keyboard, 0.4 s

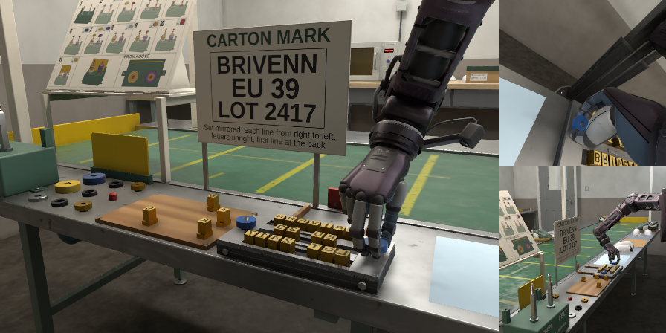R 153 212 448, 0 100 0, -72 0 -70, 21, tips 13 21 104, 19 54 105, 5 56 106, -9 37 47, -18 35 43. Base. Camera 242, 0 24 97, 100 1 0

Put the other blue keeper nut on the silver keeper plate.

> a3 e47 x15
